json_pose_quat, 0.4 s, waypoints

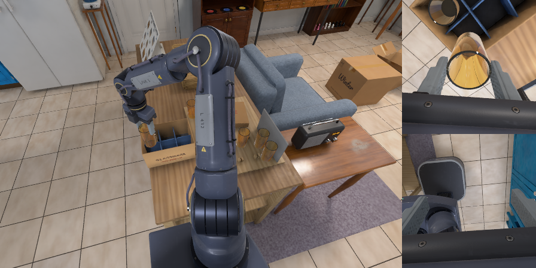R 370 -317 595, 0 0 -100, 0 -100 0, 110. L -103 607 240, 0 0 -100, 72 -69 0, 55. Base. Head 76 52. Camera -11 74 829, 15 60 -78, 97 -25 0
{"right": {"position": [0.370, -0.317, 0.595], "rotation": [0.000, -1.000, 0.000, 0.001], "gripper": 0.110}, "left": {"position": [-0.103, 0.607, 0.240], "rotation": [0.001, -0.920, -0.392, -0.001], "gripper": 0.055}, "base": [0.000, 0.000, 0.000], "head": [1.322, 0.901]}

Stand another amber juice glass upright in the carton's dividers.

{"right": {"position": [0.370, -0.318, 0.595], "rotation": [0.000, -1.000, 0.001, 0.001]}, "left": {"position": [-0.105, 0.610, 0.181], "rotation": [0.001, -0.921, -0.390, 0.003], "gripper": 0.045}, "base": [0.001, 0.000, 0.000]}
